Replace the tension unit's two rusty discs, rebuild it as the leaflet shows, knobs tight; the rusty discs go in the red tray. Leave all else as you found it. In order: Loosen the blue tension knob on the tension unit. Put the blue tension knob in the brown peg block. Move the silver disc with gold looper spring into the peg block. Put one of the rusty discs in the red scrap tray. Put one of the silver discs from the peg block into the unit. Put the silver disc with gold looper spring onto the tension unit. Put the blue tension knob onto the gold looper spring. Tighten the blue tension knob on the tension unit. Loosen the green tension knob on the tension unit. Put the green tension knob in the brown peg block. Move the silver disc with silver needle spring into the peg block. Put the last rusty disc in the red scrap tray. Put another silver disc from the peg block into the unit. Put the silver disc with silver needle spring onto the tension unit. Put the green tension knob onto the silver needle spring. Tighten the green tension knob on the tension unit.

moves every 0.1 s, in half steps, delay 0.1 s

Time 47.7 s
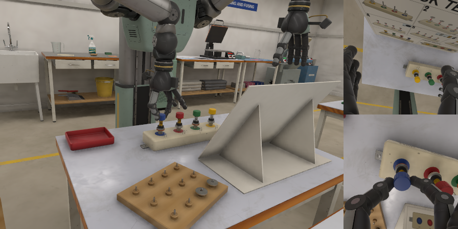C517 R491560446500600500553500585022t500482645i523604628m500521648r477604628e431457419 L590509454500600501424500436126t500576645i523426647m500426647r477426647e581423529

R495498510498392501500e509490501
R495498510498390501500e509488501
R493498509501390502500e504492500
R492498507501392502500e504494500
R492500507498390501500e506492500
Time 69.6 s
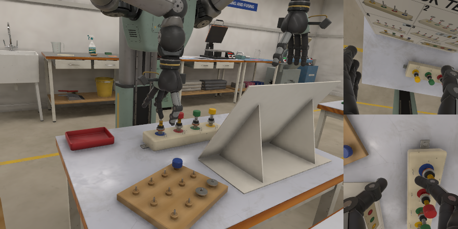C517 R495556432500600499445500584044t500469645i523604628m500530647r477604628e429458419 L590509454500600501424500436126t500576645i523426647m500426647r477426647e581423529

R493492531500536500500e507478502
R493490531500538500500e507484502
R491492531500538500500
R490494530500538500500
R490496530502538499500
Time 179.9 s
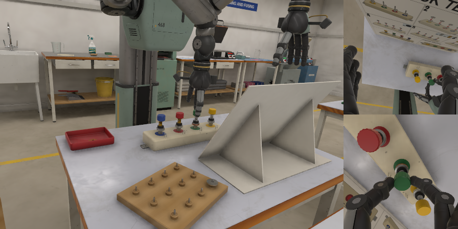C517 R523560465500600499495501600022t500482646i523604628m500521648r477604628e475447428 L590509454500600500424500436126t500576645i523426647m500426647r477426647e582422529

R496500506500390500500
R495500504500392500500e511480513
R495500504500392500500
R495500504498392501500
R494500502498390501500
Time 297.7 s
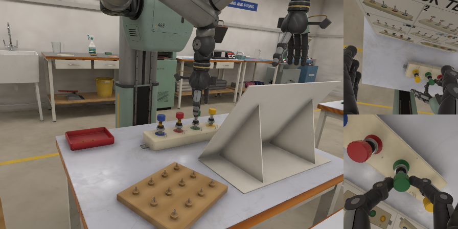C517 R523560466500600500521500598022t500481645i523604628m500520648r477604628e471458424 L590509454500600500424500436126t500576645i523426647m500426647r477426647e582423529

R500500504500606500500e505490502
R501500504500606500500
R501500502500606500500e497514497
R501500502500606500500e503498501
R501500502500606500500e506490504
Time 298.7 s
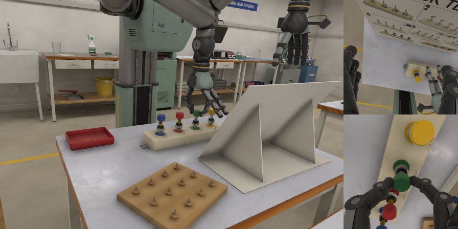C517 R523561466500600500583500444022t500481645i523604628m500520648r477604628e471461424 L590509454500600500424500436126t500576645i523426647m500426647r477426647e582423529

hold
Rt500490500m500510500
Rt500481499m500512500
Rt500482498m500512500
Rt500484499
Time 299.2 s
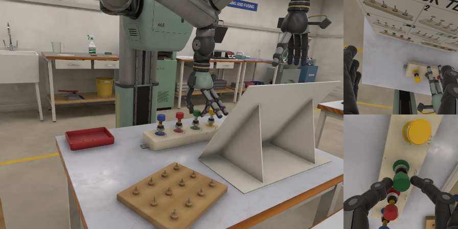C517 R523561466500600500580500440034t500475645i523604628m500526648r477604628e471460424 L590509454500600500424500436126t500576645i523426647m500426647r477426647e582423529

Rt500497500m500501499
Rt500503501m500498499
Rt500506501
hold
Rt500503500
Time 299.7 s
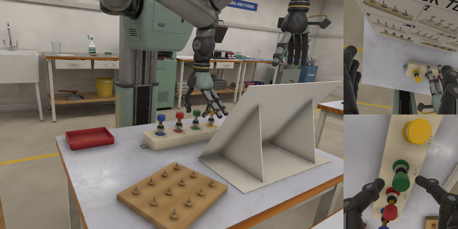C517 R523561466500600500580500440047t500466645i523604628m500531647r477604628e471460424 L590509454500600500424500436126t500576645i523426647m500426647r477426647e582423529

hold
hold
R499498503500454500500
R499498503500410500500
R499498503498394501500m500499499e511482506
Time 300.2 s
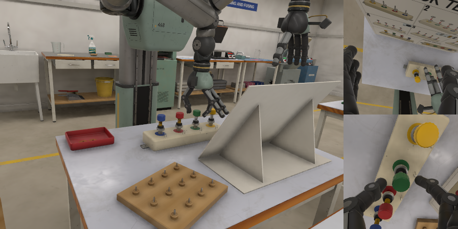C517 R523561466500600500587500451044t500468645i523604628m500530647r477604628e471459424 L590509454500600500424500436126t500576645i523426647m500426647r477426647e582423529

R499500503500392500500
R499498503500392500500
R498498501499394498500e504482505
R498498501499394498500
R498498501500392500500
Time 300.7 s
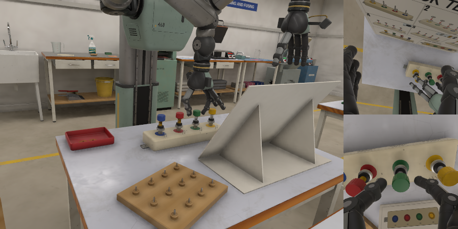C517 R523561466500600500588500548043t500468645i523604628m500529646r477604628e473455425 L590509454500600500424500436126t500576645i523426647m500426647r477426647e582422529

R499500503500394500500e510480509
R501498502499394498500
R498498501498394501500
R498498501498394501500
R499498503500394500500e507480508
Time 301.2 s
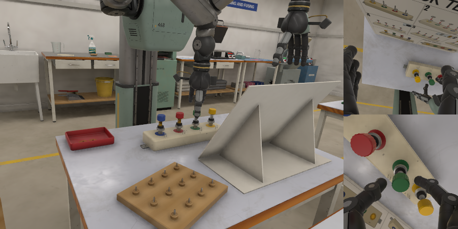C517 R523561466500600499494501600043t500468645i523604628m500529646r477604628e474449427 L590509454500600500424500436126t500576645i523426647m500426647r477426647e582423529

R499498503500394500500
R500498500499392498500e508478510
R500500500499394498500
R499500503500394500500
R499500503500392500500e511480513
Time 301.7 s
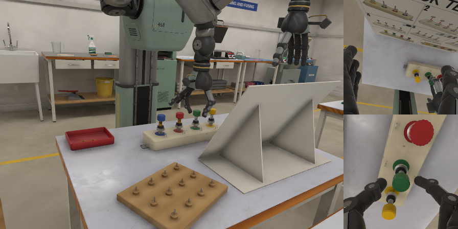C517 R523561466500600500412500548043t500468645i523604628m500529646r477604628e477443430 L590509454500600500424500436126t500576645i523426647m500426647r477426647e582422529

R501498502500392500500
R499498503500396500500
R499498503499394498500e501500502
R499498503499392498500
R498498501500394500500
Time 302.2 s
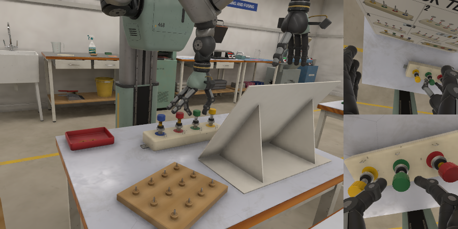C517 R523561466500600500413500451043t500468645i523604628m500529646r477604628e479439432 L590509454500600500424500436126t500576645i523426647m500426647r477426647e582423529

R498498501500392500500e499504498
R499498503499394498500
R499498503499394498500e500500500
R499498503500394500500e498510494
R499500503500394500500
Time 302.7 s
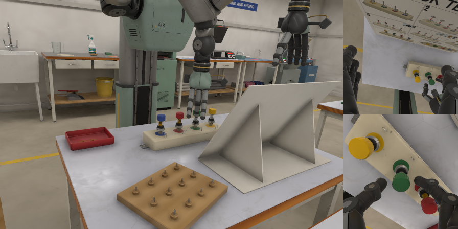C517 R523561466500600500497500400043t500468645i523604628m500529646r477604628e479438433 L590509454500600500424500436126t500576645i523426647m500426647r477426647e582423529

R498500501499394498500
R499498503497402499500
R499498503498438501500
hold
hold
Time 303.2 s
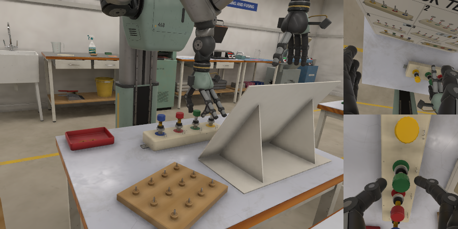C517 R523561466500600499568500426043t500468645i523604628m500529646r477604628e480436434 L590509454500600500424500436126t500576645i523426647m500426647r477426647e582423529

R498498501500500500500
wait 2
Rt500510500m500490500
Rt500514500m500489501
Rt500512500m500489500
hold
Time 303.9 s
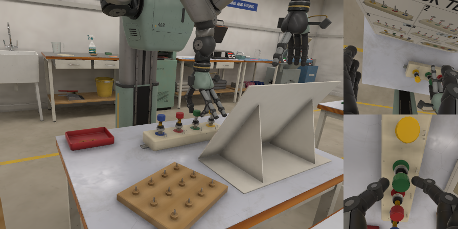C517 R523561466500600500568500427030t500475645i523604628m500523647r477604628e480436434 L590509454500600500424500436126t500576645i523426647m500426647r477426647e582423529

Rt500506500m500493499
Rt500508499m500489498
Rt500511498m500486497
Rt500513496m500484496
Rt500514494m500482494
Rt500515493
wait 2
R500500500500546500500
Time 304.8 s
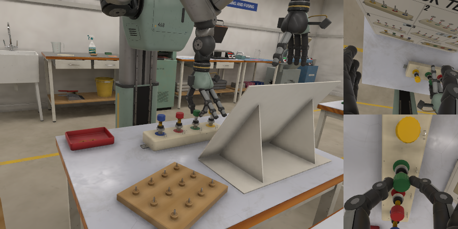C517 R523561466500600499568500427022t500481645i523604628m500520648r477604628e480436434 L590509454500600500424500436126t500576645i523426647m500426647r477426647e582423529

R500500500500590500500
R500498500502604499500e490522487
R500498500502606499500
R498500501500606500500
R497498499501608502500
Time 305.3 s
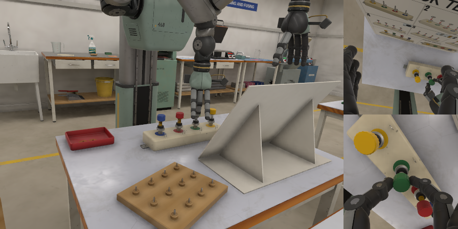C517 R523561466500600500491500400022t500481645i523604628m500520648r477604628e478441431 L590509454500600500424500436126t500576645i523426647m500426647r477426647e582422529

R497498499501608502500e492520490
R498500501500606500500
R496498501500606500500
R496498501500608500500
R496500501500608500500e492520490
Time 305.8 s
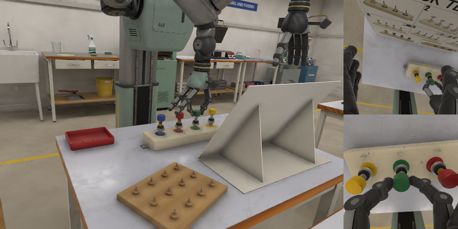C517 R523561466500600500410500456022t500480645i523604628m500520648r477604628e476447428 L590509454500600500424500436126t500576645i523426647m500426647r477426647e582423529

R496498501500608500500
R496498501500606500500
R497498503502606499500e491516493
R497498503502608499500
R497498503500608500500
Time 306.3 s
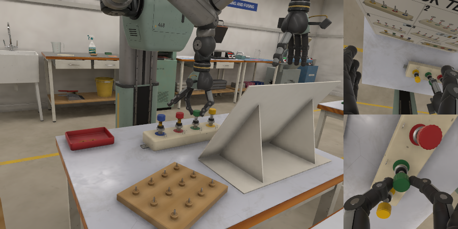C517 R523561466500600500416500554022t500481645i523604628m500520648r477604628e473452426 L590509454500600500424500436126t500576645i523426647m500426647r477426647e582423529

R497498503500606500500
R497498503500608500500e493518494
R498498505500606500500
R498498505500608500500
R500498504500608500500e499516498
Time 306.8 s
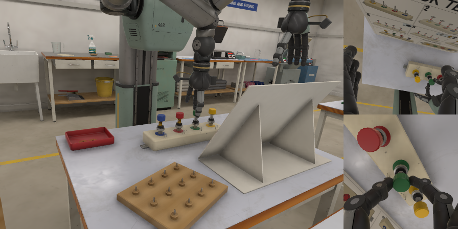C517 R523561466500600500490500600022t500480645i523604628m500520648r477604628e471457425 L590509454500600500424500436126t500576645i523426647m500426647r477426647e582422529

R500498504500608500500e503508501
R500498504500606500500e506492504
R499498503500606500500
R501498502500606500500e500512500
R501498502501608502500e505498502
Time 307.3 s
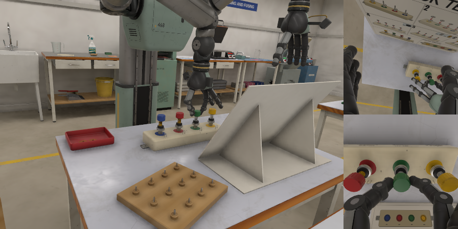C517 R523561466500600500585500552022t500481645i523604628m500520648r477604628e471459424 L590509454500600500424500436126t500576645i523426647m500426647r477426647e582423529

R501498502501608502500e505488502
R501498502500608500500
R501498502500606500500e500512500
R500498500500600500500
R500498500500560500500
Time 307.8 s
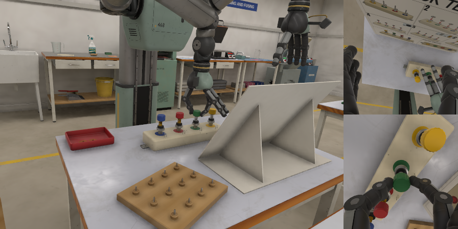C517 R523561466500600500589500455022t500481645i523604628m500520648r477604628e471460424 L590509454500600500424500436126t500576645i523426647m500426647r477426647e582423529

R500498500500522500500
hold
hold
Rt500489500m500510500
Rt500481499m500512500
Rt500482499
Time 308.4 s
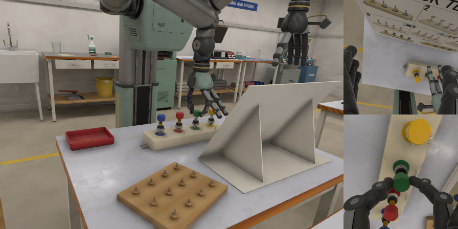C517 R523561466500600500580500439024t500479645i523604628m500520648r477604628e471461424 L590509454500600500424500436126t500576645i523426647m500426647r477426647e582423529

Rt500487499m500508500
Rt500499500m500501499
Rt500504501m500499499
Rt500506501m500498499
Rt500504500
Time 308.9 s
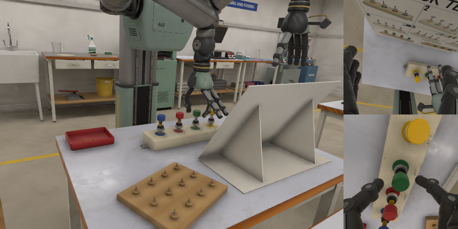C517 R523561466500600500580500440049t500465645i523604628m500531647r477604628e471461424 L590509454500600500424500436126t500576645i523426647m500426647r477426647e582422529

hold
hold
R499498503498454501500t500501500
R499498503498410501500
R499498503500396500500e506480504
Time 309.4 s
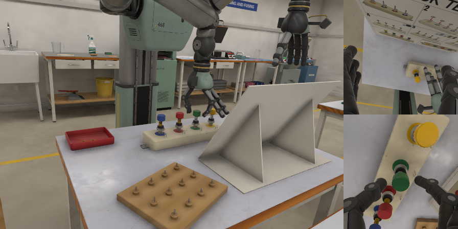C517 R523561466500600499592500460044t500468645i523604628m500530647r477604628e471460424 L590509454500600500424500436126t500576645i523426647m500426647r477426647e582422529

R499498503500392500500
R498498501500392500500
R496500501500392500500e503482503
R499498503499394498500
R499498503499392498500
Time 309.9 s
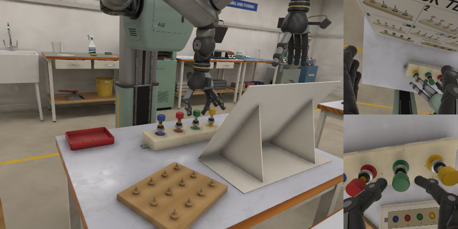C517 R523561466500600500582500557043t500469645i523604628m500530647r477604628e472455425 L590509454500600500424500436126t500576645i523426647m500426647r477426647e582423529

R498498501500394500500e507484506
R498500501498394501500
R501498502499392498500e507478508
R499498503500392500500
R498498501500394500500
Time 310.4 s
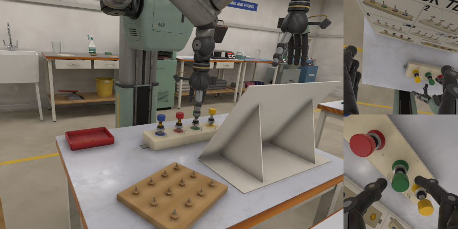C517 R523561466500600500495500600043t500469645i523604628m500530647r477604628e474450427 L590509454500600500424500436126t500576645i523426647m500426647r477426647e582423529

R498498501500394500500e507480508
R500498500499394498500
R501498502499394498500
R499500503500396500500e511480513
R501498502500394500500
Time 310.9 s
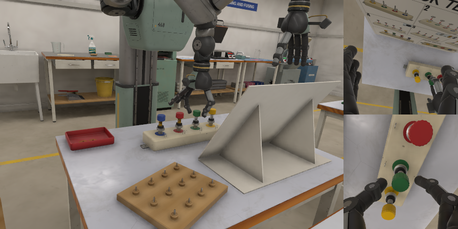C517 R523561466500600500412500548043t500469645i523604628m500530647r477604628e476445429 L590509454500600500424500436126t500576645i523426647m500426647r477426647e582423529

R499498503499394498500
R499498503499392498500
R499498503499394498500e512478515
R498498501500394500500e506496504
R499498503498396501500
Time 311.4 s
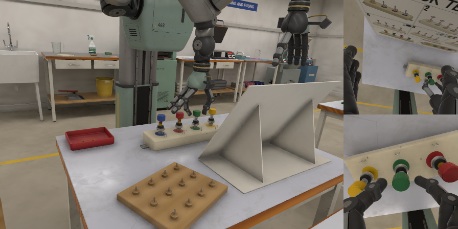C517 R523561466500600500408500460043t500469645i523604628m500530647r477604628e479438433 L590509454500600500424500436126t500576645i523426647m500426647r477426647e582423529

R499500503499394498500e503502501
R499500503499394498500e496510495
R498498501500392500500
R498498501500394500500
R499498503500394500500
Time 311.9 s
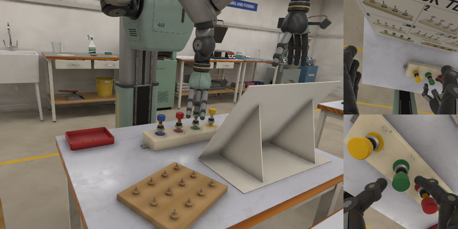C517 R523561466500600500495500400043t500469645i523604628m500530647r477604628e479439433 L590509454500600500424500436126t500576645i523426647m500426647r477426647e582423529

R500498504500392500500
R499498503499400498500
R498498501499438498500
R499498503500480500500
hold
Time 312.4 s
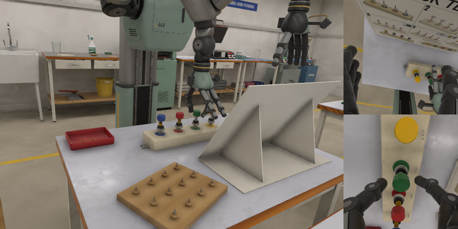C517 R523561466500600500566500425043t500469645i523604628m500530647r477604628e481435435 L590509454500600500424500436126t500576645i523426647m500426647r477426647e582423529

hold
Rt500509500m500491500
Rt500515500m500488500
Rm500488500
Rm500491500
Rt500508500m500488499
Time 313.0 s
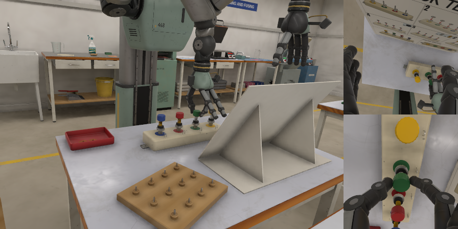C517 R523561466500600500567500426024t500479646i523604628m500521648r477604628e481434436 L590509454500600500424500436126t500576645i523426647m500426647r477426647e582423529

Rt500511498m500486497
Rt500514497
Rt500517494
Rt500519492
Rt500520490
hold
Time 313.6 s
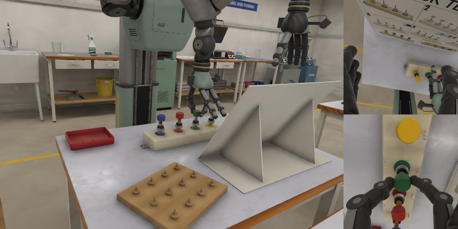C517 R523560467500600500567500426022t500482646i523604628m500522649r477604628e481434436 L590509454500600500424500436126t500576645i523426647m500426647r477426647e582423529

hold
R500500496500546500500e499508496
R502500495500590500500
R500500496500606500500
R500500494500610500500
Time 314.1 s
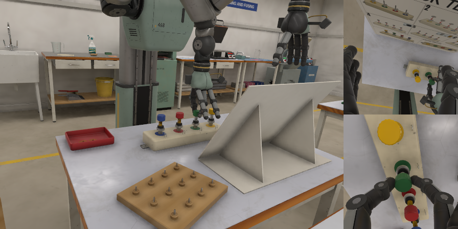C517 R523561467500600500540500408022t500484645i523604628m500523649r477604628e480436435 L590509454500600500424500436126t500576645i523426647m500426647r477426647e582423529

R498500494501610502500
R496500495501610502500e491520488
R494500496500610500500
R494498496500608500500
R492500497501610502500
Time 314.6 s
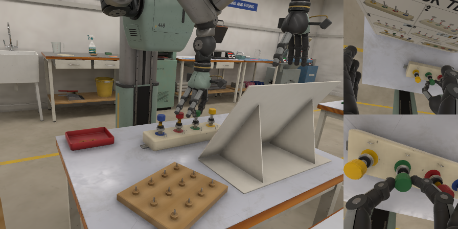C517 R524561466501600499434500425022t500483645i523604628m500523649r477604628e478442431 L590509454500600500424500436126t500576645i523426647m500426647r477426647e582423529

R491500499501610502500e491522488
R491500499500610500500e492520490
R490500502500608500500e489524487
R491498504502608499500e487524488
R491500504503608501500e490522491
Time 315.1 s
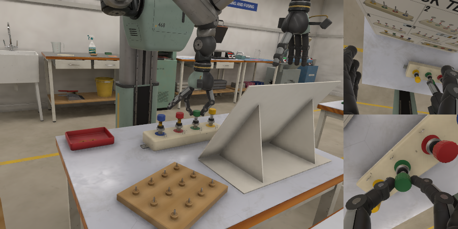C517 R524561465500600499402500517022t500483645i523604628m500523649r477604628e475448428 L590509454500600500424500436126t500576645i523426647m500426647r477426647e582422529

R491500505503610501500e493522492
R492498507500610500500e493520492
R495498508500608500500e493522492
R495498508500610500500e493524492
R497498508502608499500e493522494
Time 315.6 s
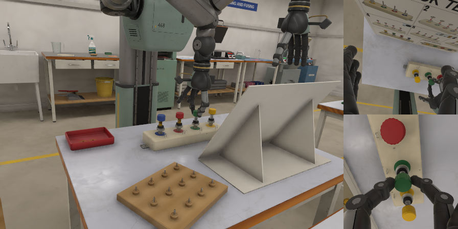C517 R523561465500600499455501589022t500483645i523604628m500523649r477604628e473453426 L590510454500600500424500436126t500576645i523426647m500426647r477426647e582423529

R499500509502608499500
R499498509500610500500
R501498508500610500500e502518499
R503498507500608500500e502516499
R505498507500610500500e502502499
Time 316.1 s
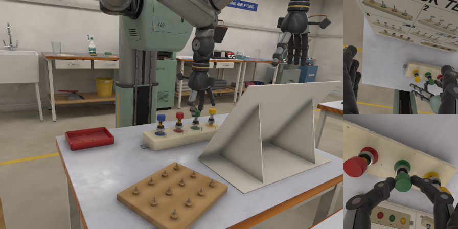C517 R522561465500600500561500580022t500483645i523604628m500523649r477604628e471458424 L590509454500600500424500436126t500576645i523426647m500426647r477426647e582422529

R504498505500610500500e505492502
R504498505500608500500
R506498504500610500500e499510496
R506496504500604500500
R506496504500566500500
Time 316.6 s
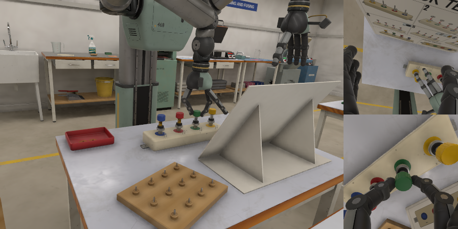C517 R522561466499600500600501490022t500484645i523604628m500523649r477604628e471460424 L590509454500600500424500436126t500576645i523426647m500426647r477426647e582423529

hold
R505496502499506498500
hold
hold
Rt500490500m500505500
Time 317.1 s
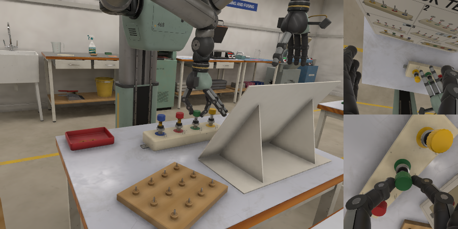C517 R522561466500600500596500472022t500484645i523604628m500523649r477604628e470461424 L590509454500600500424500436126t500576645i523426647m500426647r477426647e582423529

Rt500482499m500508500
Rt500484498m500510500
Rt500482498m500505500
Rt500494501m500500499
Rt500500501m500498498
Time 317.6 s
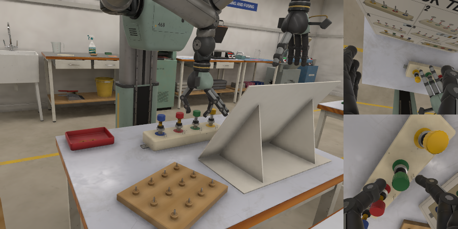C517 R523561466500600500596500471048t500465643i523604628m500531649r477604628e471461424 L590509454500600500424500436126t500576645i523426647m500426647r477426647e582422529

Rt500504502
Rt500504501m500500498
hold
hold
R501480502500496500500e504474505
R499460503500490500500e500444506
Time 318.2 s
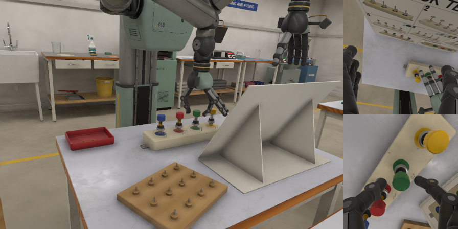C517 R523561466500600500596500471043t500468645i523604628m500529647r477604628e471461424 L590509454500600500424500436126t500576645i523426647m500426647r477426647e582422529

R493440505500484500500e491440505
R484426508500482500500e481432505
R465426514500480500500e471426507
R445434519500478500500e459438505
R434444524500478500500
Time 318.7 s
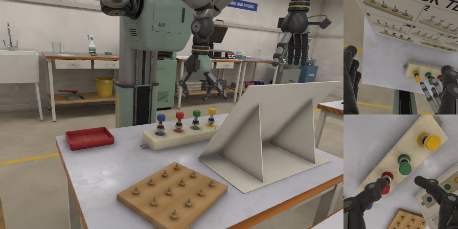C517 R519545467500600500599500485043t500469645i523604628m500530647r477604628e467443426 L590509454500600500424500436126t500576645i523426647m500426647r477426647e582423529

R434454524501482502500
R449466518501488502500
R466478513501492502500
R484488508
R495496504500498500500
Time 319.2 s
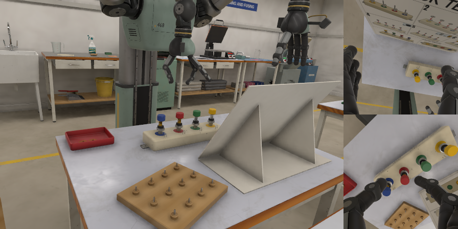C517 R505534472501600500600499500043t500469645i523604628m500530647r477604628e455435425 L590509454500600500424500436126t500576645i523426647m500426647r477426647e582423529

hold
hold
hold
hold
hold
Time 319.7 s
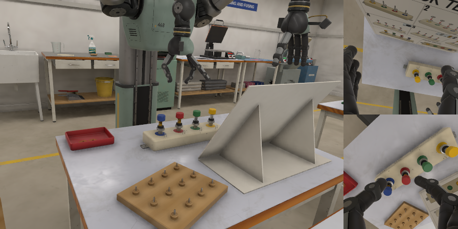C517 R504533472500600500600500501043t500469645i523604628m500530647r477604628e455435425 L590509454500600500424500436126t500576645i523426647m500426647r477426647e582423529

hold
hold
hold
hold
hold
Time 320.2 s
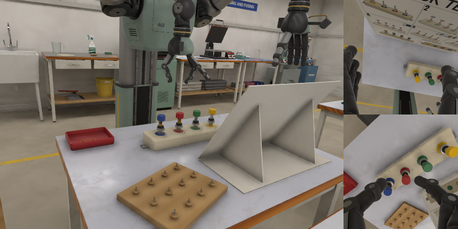C517 R504533472500600500600500501043t500469645i523604628m500530647r477604628e455435425 L590509454500600500424500436126t500576645i523426647m500426647r477426647e582423529

done
